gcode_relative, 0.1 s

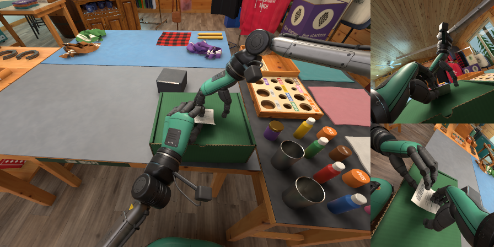R 500 -40 121, -12 -11 -99, 14 98 -12, 53, tips 15 12 124, 21 80 125, 4 80 124, -12 81 122, -28 84 109. L 446 1 150, 80 -40 -45, -50 -2 -87, 26, tips 15 -25 125, 21 -66 125, 4 -66 125, -13 -67 121, -27 -69 109. Base. Head 6 40. Camera 148 8 468, 66 7 -75, 10 -100 -1

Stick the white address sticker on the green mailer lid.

T1 G91 G1 X-0.4 Y0.2 Z-1.4 A0.0 B0.0 C0.0 S55.0
T2 G91 G1 X0.0 Y0.0 Z0.0 A0.0 B0.0 C0.0 S23.7
